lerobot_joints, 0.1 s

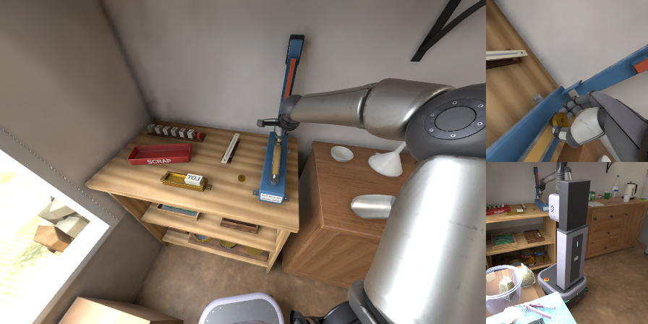R joints 147 21 16 90 -63 -36 55, 597 -206 900, -1 0 -100, 96 -29 -1, 20, tips 14 23 104, 20 56 105, 5 55 105, -8 35 48. Torso joints 609. Base. Head -7 46. Camera 131 -11 1283, 69 -8 -72, -12 -99 0
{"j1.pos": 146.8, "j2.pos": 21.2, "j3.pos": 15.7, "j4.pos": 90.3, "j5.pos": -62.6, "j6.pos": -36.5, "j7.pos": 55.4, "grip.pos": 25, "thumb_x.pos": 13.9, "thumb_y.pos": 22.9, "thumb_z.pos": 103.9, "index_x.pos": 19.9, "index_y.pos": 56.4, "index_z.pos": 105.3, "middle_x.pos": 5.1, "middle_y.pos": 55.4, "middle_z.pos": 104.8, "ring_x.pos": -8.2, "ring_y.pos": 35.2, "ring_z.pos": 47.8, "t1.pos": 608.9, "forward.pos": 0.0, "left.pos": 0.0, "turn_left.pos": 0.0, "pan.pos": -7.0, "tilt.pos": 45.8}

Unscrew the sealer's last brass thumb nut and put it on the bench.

{"j1.pos": 138.3, "j2.pos": 41.4, "j3.pos": 33.6, "j4.pos": 85.6, "j5.pos": -56.5, "j6.pos": -39.6, "j7.pos": 5.1, "grip.pos": 7, "thumb_x.pos": 12.9, "thumb_y.pos": 37.8, "thumb_z.pos": 99.9, "index_x.pos": 18.7, "index_y.pos": 48.1, "index_z.pos": 103.1, "middle_x.pos": 5.0, "middle_y.pos": 48.5, "middle_z.pos": 102.4, "ring_x.pos": -8.2, "ring_y.pos": 35.6, "ring_z.pos": 47.4, "t1.pos": 608.7, "forward.pos": 0.0, "left.pos": -0.1, "turn_left.pos": 0.0, "pan.pos": -7.0, "tilt.pos": 45.8}
